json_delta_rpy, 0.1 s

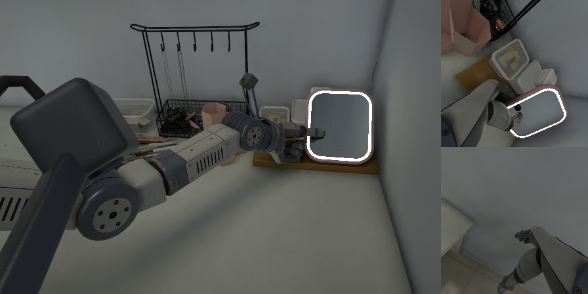R 437 75 257, 0 0 -100, 100 0 0, 96, tips 15 -12 123, 21 106 124, 4 106 125, -13 107 122, -28 104 102. L 471 700 65, 92 36 -17, 37 -59 72, 16, tips 15 -31 124, 24 -62 125, 6 -62 125, -10 -40 66, -21 -39 60. Camera 408 93 474, -20 78 -59, 98 19 -7

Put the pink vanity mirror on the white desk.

{"left": {"position": {"x": 0.7, "y": 0.3, "z": 0.2}, "rotation": {"roll": 0.1, "pitch": -0.4, "yaw": -0.4}, "grip": 0.08, "thumb": {"thumb_x": 0.0, "thumb_y": -1.1, "thumb_z": 0.0}, "index": {"index_x": 0.0, "index_y": 1.7, "index_z": 0.0}, "middle": {"middle_x": 0.0, "middle_y": 1.7, "middle_z": 0.1}}}
